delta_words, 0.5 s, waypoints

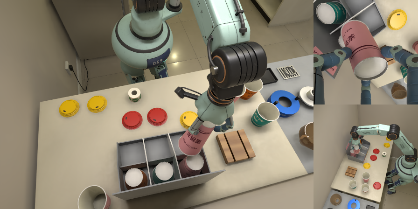R 142 527 227, -1 100 -3, 78 3 63, 56, tips 0 -35 146, 32 19 146, -31 18 146. Base. Camera 823, 0 88 48, 100 0 0

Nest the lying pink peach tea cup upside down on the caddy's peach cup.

R left 17 down 1 near 67 tipaway 5 ccw 2 tipright 14 close 15t500504499i494497499m505498499 B500500500
